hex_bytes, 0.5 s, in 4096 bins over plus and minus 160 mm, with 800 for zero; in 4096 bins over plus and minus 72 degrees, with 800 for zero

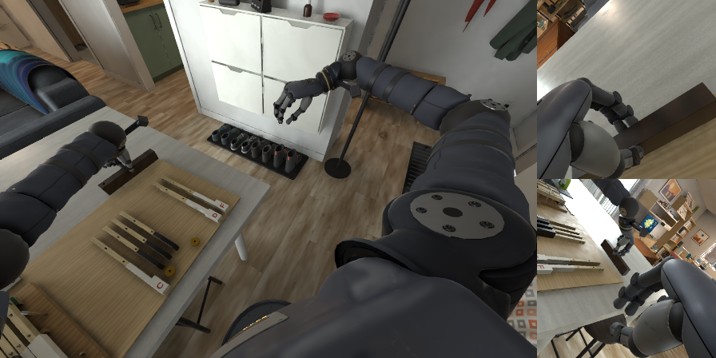R 51 369 522, -42 90 -10, -88 -43 -19, 15, tips 15 32 124, 24 61 126, 6 62 125, -10 40 66, -22 39 60. L -482 509 451, -4 100 2, 86 4 -51, 20, tips 15 -30 124, 24 -64 125, 7 -65 125, -10 -41 57, -21 -40 52. Base. Camera 1499, 0 79 62, 100 0 0

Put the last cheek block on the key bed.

800800800800800800D8780080080080080080080080080080080080080080080089EB9466E800823B5EF27800800800800800800800800800800800800800800800800800800
